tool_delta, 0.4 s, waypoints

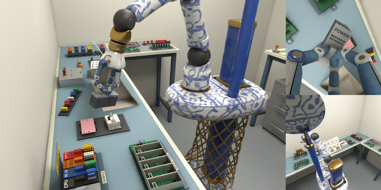R -136 346 734, -30 95 -9, -67 -14 72, 5, tips 0 -17 146, 5 5 144, -5 5 145. Base. Camera 578, 0 45 89, 100 0 0

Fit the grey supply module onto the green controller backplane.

R501356498507485525524t500528483i472482474m530480471
